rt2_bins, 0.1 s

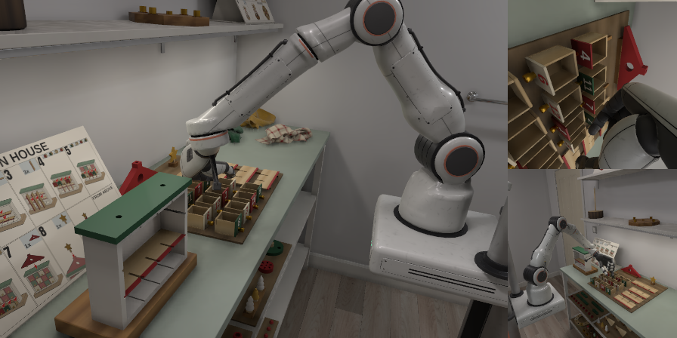R 629 -17 972, -26 -83 -50, 92 -5 -39, 23, tips 21 35 177, 22 98 178, 9 62 105, -14 57 94, -30 55 85. Base. Camera 232 948 1427, 27 -88 -38, -94 -32 7

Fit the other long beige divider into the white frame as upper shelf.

0 138 111 129 136 116 103 212 128 128 128 128 128 128 128 128 128 128 128 128 128 128 128 128 128 128
